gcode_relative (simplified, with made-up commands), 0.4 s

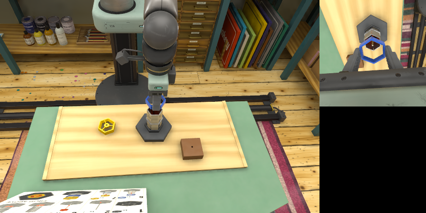R 615 133 903, 0 0 -100, -100 4 0, 50. Camera 1034 85 1401, -61 9 -78, 8 100 5

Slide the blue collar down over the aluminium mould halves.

G91 G1 X0.1 Y-0.4 Z-34.3 A0.0 B0.0 C0.0 S40.2
